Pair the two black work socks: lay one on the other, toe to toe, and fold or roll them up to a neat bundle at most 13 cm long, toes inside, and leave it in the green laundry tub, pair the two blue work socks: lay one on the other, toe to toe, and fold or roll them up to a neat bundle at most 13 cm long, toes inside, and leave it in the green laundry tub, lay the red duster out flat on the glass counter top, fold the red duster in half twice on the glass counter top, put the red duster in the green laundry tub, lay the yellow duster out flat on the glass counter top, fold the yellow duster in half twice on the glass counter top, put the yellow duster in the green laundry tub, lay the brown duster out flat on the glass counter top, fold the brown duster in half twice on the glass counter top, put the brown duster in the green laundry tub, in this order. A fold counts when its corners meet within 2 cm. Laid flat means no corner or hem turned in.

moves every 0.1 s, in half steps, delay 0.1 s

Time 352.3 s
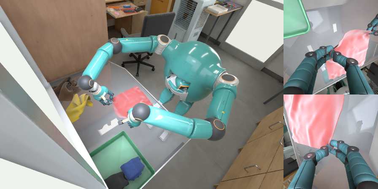C551 R471675375541588522433546441000t500497646i512506647m488502646e473617431 L504668336486594531470466589000t500503645i512498647m488498647e586619307

L500500500485598533500
L501500499486594531500
L500500500492560520500
hold
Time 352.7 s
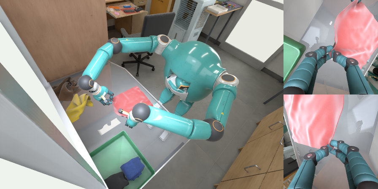C551 R471675375541588522433546441000t500497646i512506647m488502646e473617431 L504668336486594531540477589000t500503645i512498647m488498647e586621307

hold
L500500500500500500500
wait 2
R493500504 L494506503500508497500
R487500510 L487512504503514494500
